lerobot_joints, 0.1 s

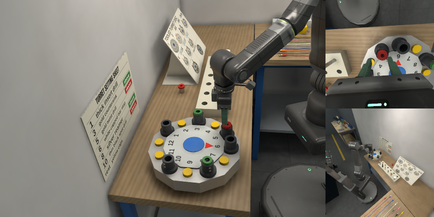R joints -16 26 89 0 65 37, 511 66 161, 0 0 -100, 35 94 0, 45. Torso joints 454. Base. Camera 781 919 895, -5 -80 -60, -98 16 -13
{"j1.pos": -16.5, "j2.pos": 26.1, "j3.pos": 88.9, "j4.pos": -0.2, "j5.pos": 64.8, "j6.pos": 37.2, "grip.pos": 41, "t1.pos": 454.3, "forward.pos": 0.0, "left.pos": 0.0, "turn_left.pos": 0.0}

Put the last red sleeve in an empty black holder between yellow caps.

{"j1.pos": -11.7, "j2.pos": 26.0, "j3.pos": 86.6, "j4.pos": -0.6, "j5.pos": 68.2, "j6.pos": 28.0, "grip.pos": 47, "t1.pos": 454.2, "forward.pos": 0.1, "left.pos": 0.0, "turn_left.pos": 0.0}
